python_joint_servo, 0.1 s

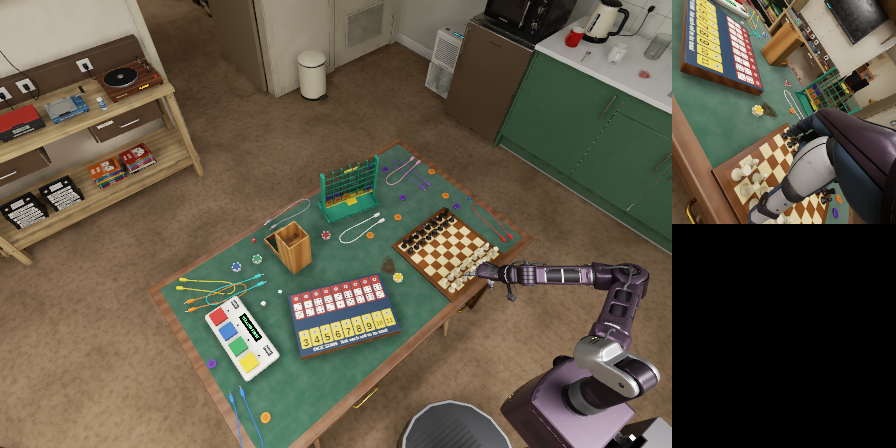R joints 72 79 -99 120 39 -33 38, 449 -270 214, 15 -6 -99, 89 45 11, 61, tips 13 -11 103, 13 89 104, 5 36 63, -9 34 55, -18 32 50. Torso joints 755. Base. Camera 197 528 1472, 49 -33 -81, -55 -83 0
arm.servo_j([1.250, 1.378, -1.724, 2.088, 0.687, -0.570, 0.665])
arm.gripper.move(0.061)
arm.move_thumb(0.013, -0.011, 0.103)
arm.move_index(0.013, 0.089, 0.104)
arm.move_middle(0.005, 0.036, 0.063)
arm.move_ring(-0.009, 0.034, 0.055)
arm.move_little(-0.018, 0.032, 0.050)
torso.move(0.755)
base.move(0.000, 0.000, 0.000)

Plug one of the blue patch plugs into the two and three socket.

arm.servo_j([1.362, 1.122, -1.755, 1.945, 0.716, -0.604, 0.547])
arm.move_thumb(0.013, -0.010, 0.103)
arm.move_little(-0.018, 0.032, 0.051)
